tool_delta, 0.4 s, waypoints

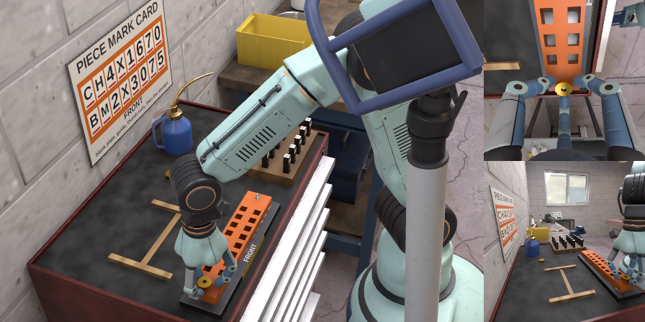R -89 868 695, 0 100 1, 57 0 -82, 33, tips 0 -24 147, 21 13 146, -21 12 147. Base. Camera 933, -1 64 77, 100 2 0

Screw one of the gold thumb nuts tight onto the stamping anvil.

R500500500501500392501t500500500i500500500m500500500
